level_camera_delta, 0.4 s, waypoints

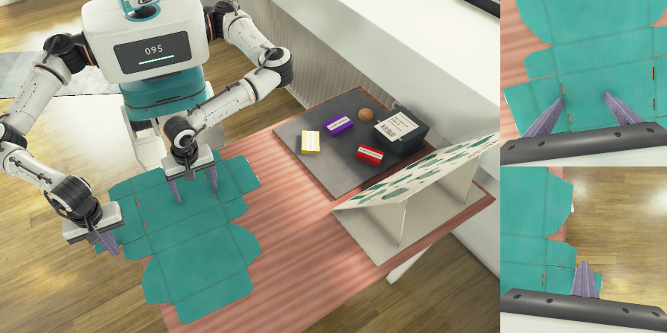R -387 859 370, 2 100 -6, -92 -1 -39, 0. L -182 853 549, 0 100 0, -92 0 -39, 100. Base. Camera 1608, -2 80 60, 100 3 0

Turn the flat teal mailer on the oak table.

R486492517507509502500 L501502502500509500500 B500500500
